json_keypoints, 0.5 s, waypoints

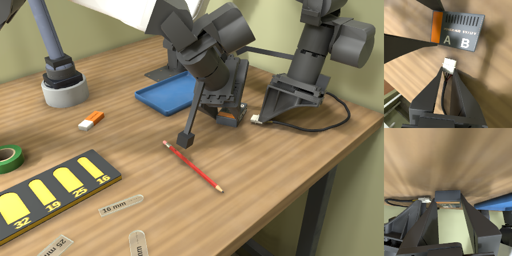R 346 180 821, -14 65 -75, -91 -38 -16, 45. L 395 240 818, -1 -39 -92, -34 87 -36, 21. Camera 765 -277 1205, -63 55 -55, 67 74 -3
{"right": {"points": [362.7, 102.5, 910.7, 376.2, 192.2, 825.7, 316.6, 167.7, 815.4]}, "left": {"points": [395.9, 286.5, 928.2, 388.2, 257.6, 810.2, 402.0, 222.2, 825.1]}}

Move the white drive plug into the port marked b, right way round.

{"right": {"points": [362.5, 102.3, 910.6, 371.4, 190.2, 824.9, 320.9, 169.4, 816.1]}, "left": {"points": [389.0, 298.4, 927.0, 378.3, 264.0, 811.5, 389.2, 237.4, 822.5]}}
